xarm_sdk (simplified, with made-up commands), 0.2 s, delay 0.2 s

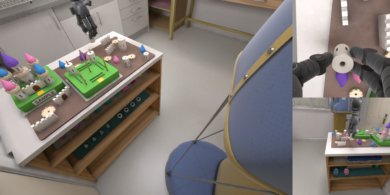R 961 -275 924, 1 0 -100, -98 18 -1, 26, tips 0 -24 177, 15 23 178, -15 25 179. Camera 250 279 1305, 32 -52 -79, -89 -45 -6
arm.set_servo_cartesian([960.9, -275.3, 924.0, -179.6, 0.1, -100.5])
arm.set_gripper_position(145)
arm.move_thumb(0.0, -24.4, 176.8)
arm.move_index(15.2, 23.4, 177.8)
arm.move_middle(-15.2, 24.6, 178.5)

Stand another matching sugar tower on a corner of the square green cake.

arm.set_servo_cartesian([902.4, -233.9, 996.8, -180.2, -0.2, -105.3])
arm.set_gripper_position(59)
arm.move_thumb(0.0, -13.9, 173.3)
arm.move_index(15.2, 17.0, 175.9)
arm.move_middle(-15.2, 14.6, 175.5)
